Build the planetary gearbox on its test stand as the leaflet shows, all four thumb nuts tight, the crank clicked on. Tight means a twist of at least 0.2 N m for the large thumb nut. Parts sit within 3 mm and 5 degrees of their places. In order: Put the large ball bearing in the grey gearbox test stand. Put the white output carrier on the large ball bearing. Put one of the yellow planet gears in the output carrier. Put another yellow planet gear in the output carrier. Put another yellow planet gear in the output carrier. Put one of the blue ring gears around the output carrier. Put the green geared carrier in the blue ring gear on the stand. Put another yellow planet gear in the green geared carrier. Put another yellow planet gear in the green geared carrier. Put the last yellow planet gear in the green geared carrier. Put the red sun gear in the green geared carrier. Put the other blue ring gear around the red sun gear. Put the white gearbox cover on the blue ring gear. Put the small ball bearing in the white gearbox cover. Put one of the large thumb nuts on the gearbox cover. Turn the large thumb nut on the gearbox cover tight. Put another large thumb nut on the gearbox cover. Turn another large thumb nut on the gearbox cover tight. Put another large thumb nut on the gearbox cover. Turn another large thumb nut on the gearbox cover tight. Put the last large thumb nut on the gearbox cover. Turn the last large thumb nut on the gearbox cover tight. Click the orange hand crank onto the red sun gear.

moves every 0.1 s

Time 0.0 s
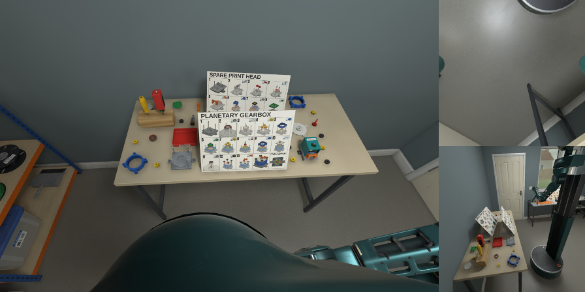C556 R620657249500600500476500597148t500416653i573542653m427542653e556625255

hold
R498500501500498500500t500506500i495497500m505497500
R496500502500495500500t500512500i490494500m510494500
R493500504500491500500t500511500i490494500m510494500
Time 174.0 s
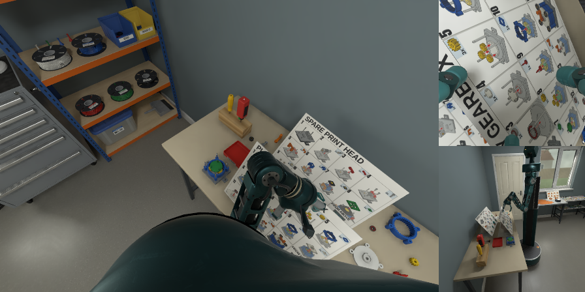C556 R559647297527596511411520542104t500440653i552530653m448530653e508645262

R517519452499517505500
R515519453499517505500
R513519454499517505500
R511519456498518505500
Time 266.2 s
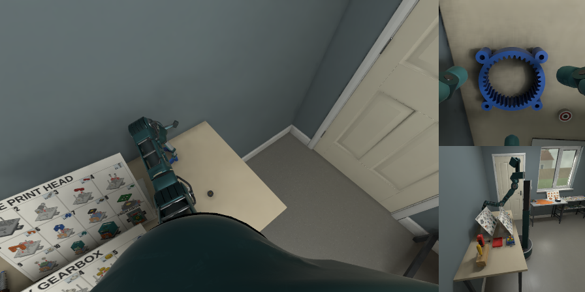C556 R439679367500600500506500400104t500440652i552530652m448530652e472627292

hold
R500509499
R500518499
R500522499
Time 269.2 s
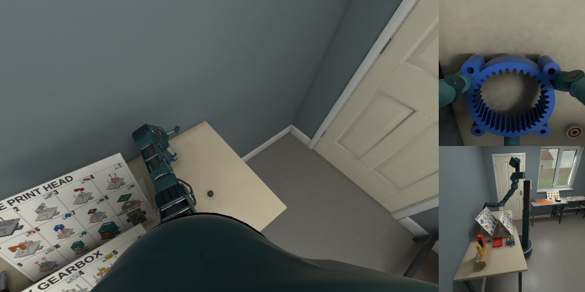C556 R439686367500600500506500400082t500448652i543525652m460523652e473628292

R499462499500498500500
R498455496500497500500
R497450492500495500500
R495447489499493500500
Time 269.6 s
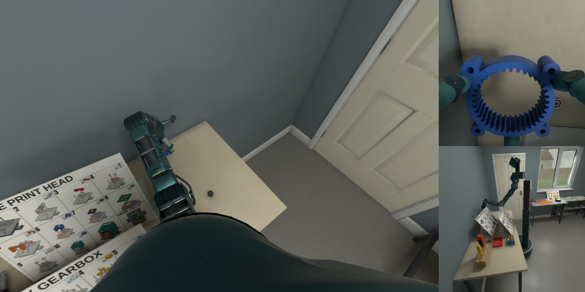C556 R438670366500600501510501400082t500448652i543525652m460523652e472627292

R493446488499492500500
R491447489499492500500
R488447490499492500500
R485448489500492501500i486490498
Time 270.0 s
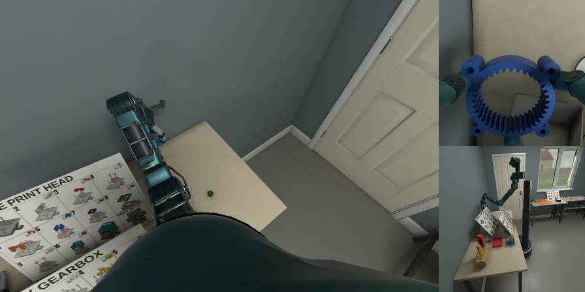C556 R434645360499600500522500402082t500448652i543525652m460523652e468623296

R482449487500491501500i486490498
R479452484499491501500i486490498
R475456481499491501500i486490498
R471463476499490500500i486490498
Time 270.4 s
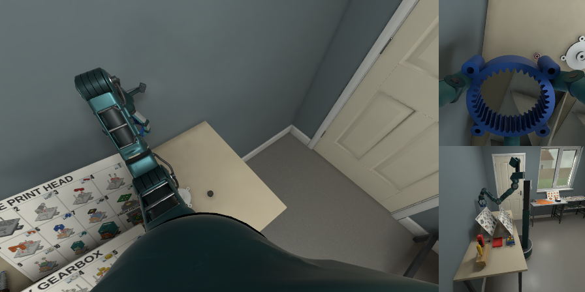C556 R426625354498600500534501406082t500448652i543525652m460523652e460614299

R466470471499490500500i486490498
R463478466500490500500i486490498
R462486463500490500500i486490498
R462492461500489500500i486490497
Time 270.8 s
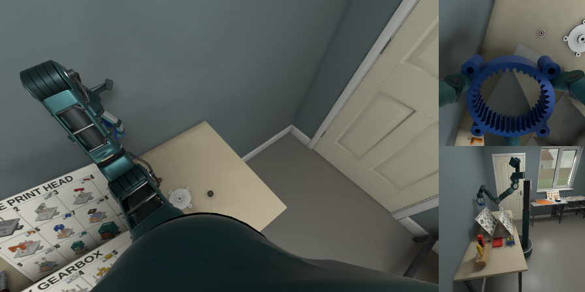C556 R411615340498600500548501412082t500448652i543525653m460523652e450609295

R463496460500489500500i486490497
R464498459500490500500i486489497
R465499458500490500500i486490498
R466500458500490500500i486489498
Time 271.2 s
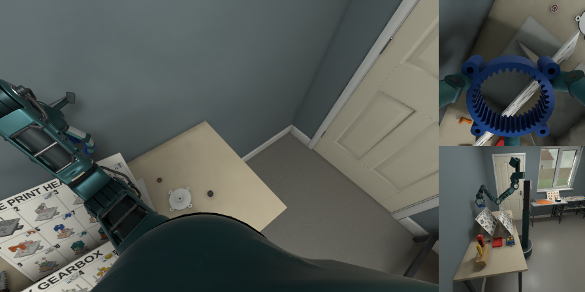C556 R396614323498600500561501421082t500448652i543525652m460523652e441609285

R466501457500490500500i486489498
R466502457500490500500i486489497
R469503459500491501500i486489497
R481502474500494501500i486489497m513492497
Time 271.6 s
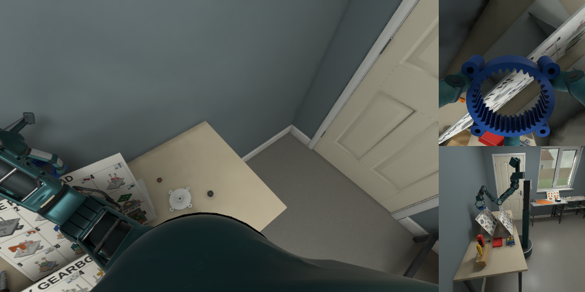C556 R383615307499600500571501429082t500448652i543525653m460523652e434608275

Ri487489497
Ri487489498
R501499502i487489498m513492498
R498500498i487489498m513492498
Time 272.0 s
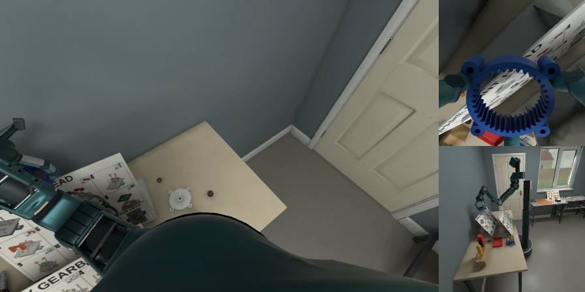C556 R380615303498600500573501432082t500448652i543525653m460523652e434608273

R487501481500496500500i487489497m513492498
R475503464500492500500i487489497m513492497
R469504454500491500500i487489497m513492497
R470505453500491500500i487489497m513492497
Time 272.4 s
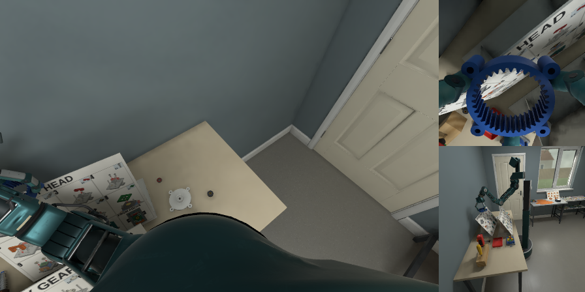C556 R372617290498600500579501438082t500448652i543525652m460523652e430607266

R471506454500490501500i487488498m513492498
R473506455500490501500i487488498m513492498
R473506453500490501500i487488498m513492498
R474506452500490502500i487488497m513492497
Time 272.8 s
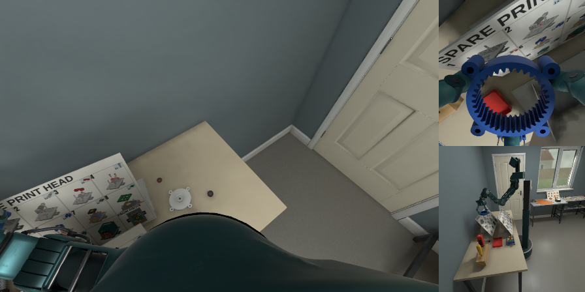C556 R360619271498600500587502450082t500448652i543525652m460523652e426604255

R475507452500490502500i487488497m513492497
R477507451500490502500i487488497m513492497
R478507451500490502500i487488497m512492497
R480508450500490502500i487488497m512492497
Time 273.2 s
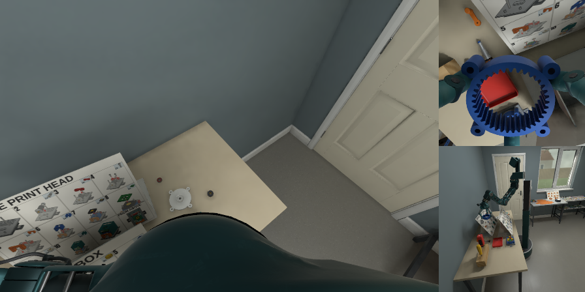C556 R350623250496600500593504464082t500448652i543525652m460523652e424601244

R483509449500490501500i487488498m512492498
R486510449500490501500i487488498m512492498
R492513449500490501500i487488498m512492498
R499515448501489500500i487488497m512492497
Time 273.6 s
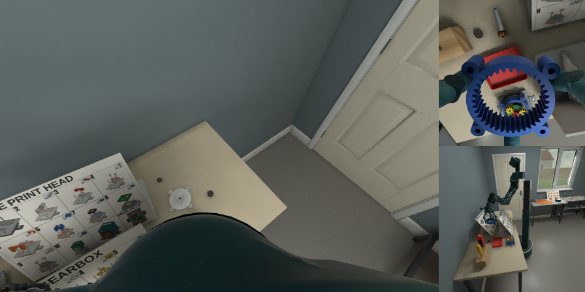C556 R344627229495600499597504478082t500448652i543525652m460523652e423598234

R505517448501489500500i487488497m512492498
R508516449500489500500i487488497m512492498
R513519451500490499500i487488498m512492498
R516522454500490498500i487488498m512492498
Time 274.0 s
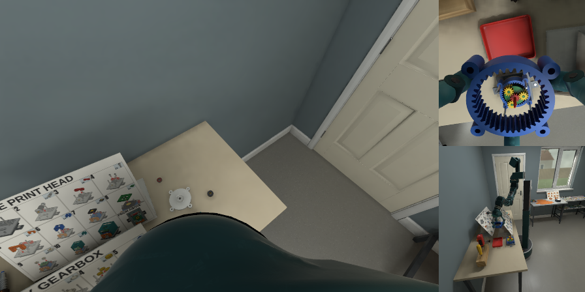C556 R346633209496600500600504492082t500448652i543525652m460523652e426600223

R519528457500490498500t500513499i487488498m512492498
R519531461500490499500i487488497m512492498
R520534466500490499500i487488497m512492498
R518534471499491499500t500512499i487487497m512492498
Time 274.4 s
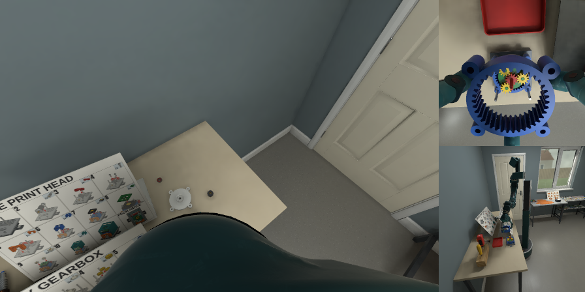C556 R354646192499600500600501506082t500448652i543525652m460523652e432606216

R512530480499494499500i487487497m512492498
R506523490500496499500i487487497m512492497
R503512497i487487497m512492497
Ri487487497m512492497
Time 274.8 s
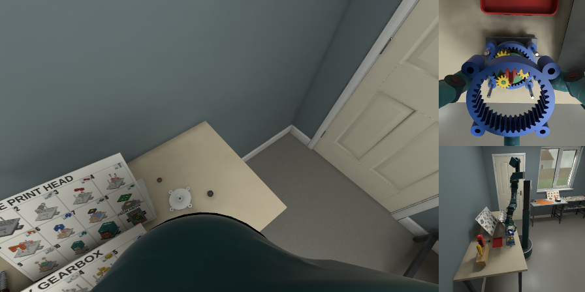C556 R359658185501600500599499515082t500448653i543525652m460523652e435610215

R500499500i487487497m511492498
Ri487487497m511492498
R500501500i487487497m511492498
R501507500i487487497m511492498
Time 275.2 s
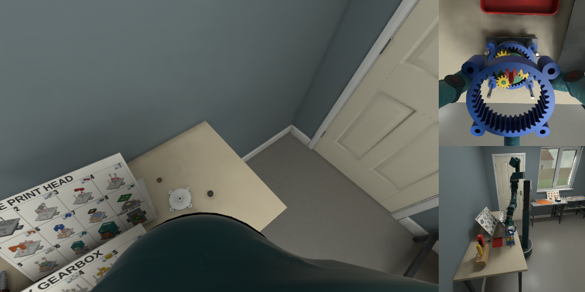C556 R359658185500600500599500515082t500448653i543525652m460523652e435610215

R501514499i487487497m511492498
R501517499500501501500i487487497m511492498
R501517499i487487497m511492498
R501515500i487487497m511492498
